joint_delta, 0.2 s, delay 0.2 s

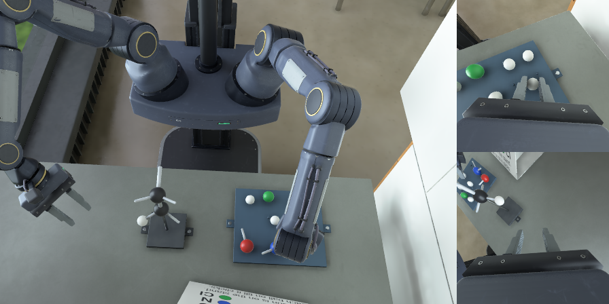R joints 35 34 22 88 3 52 116, 529 -275 164, 20 51 -84, 71 -66 -23, 40. L joints 7 64 2 69 -39 87 -13, 471 297 32, -55 31 -78, 51 86 -2, 24. Torso joints 493. Base. Camera 887 68 1043, -53 1 -85, -4 100 3

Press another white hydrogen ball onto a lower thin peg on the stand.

R500501500500500499500500 L543422563580500423409476 B500500500
